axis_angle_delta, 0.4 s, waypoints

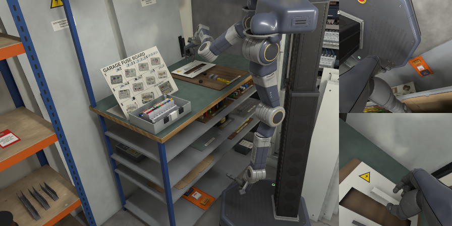R 485 -618 950, -1 1 -100, 85 -53 -1, 15, tips 15 26 125, 15 67 125, 7 44 74, -10 41 65, -21 39 59. L 171 91 513, 72 -58 -38, 49 5 87, 96, tips 15 12 123, 21 -106 124, 4 -106 125, -13 -107 122, -28 -104 102. Base. Camera 162 1231 1616, 23 -84 -50, -97 -21 -10

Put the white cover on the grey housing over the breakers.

right position: 0.2 -2.0 -1.2; rotation: -0.79 -0.45 -0.42 0.4; gripper: 1.4; thumb: 0.0 0.0 -0.1; index: 0.0 0.1 0.0; middle: 0.0 0.0 0.0; ring: 0.0 0.0 0.0; little: 0.0 0.0 0.0
left position: 0.0 0.1 0.0; rotation: -0.35 -0.89 0.29 0.1
base: 0.0 0.0 0.0
